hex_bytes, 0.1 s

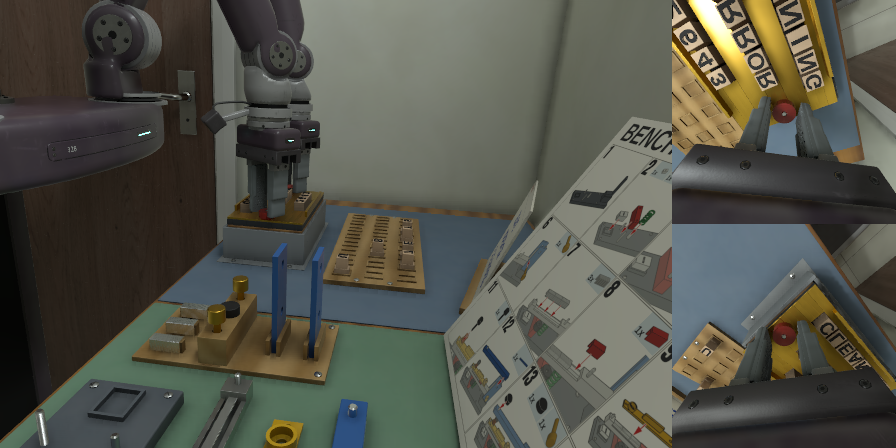R -98 205 723, 0 100 -2, -75 1 67, 32. L -74 208 897, 0 100 0, -74 0 67, 32. Base. Camera 292, 2 30 95, 100 -5 0

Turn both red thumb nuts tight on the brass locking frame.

8018018008157F852FA888008008008017FE525A90800800800
